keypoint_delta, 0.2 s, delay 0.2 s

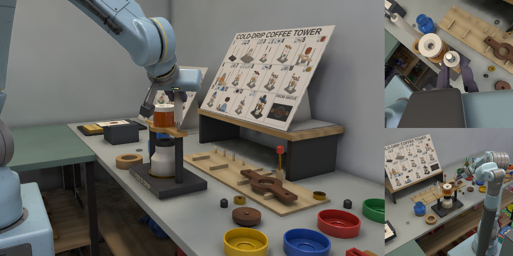R -44 101 819, 18 64 75, 97 1 -25, 19. Camera 1146, 0 21 98, 100 0 0

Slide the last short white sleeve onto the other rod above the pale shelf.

R500525499509500498491500503
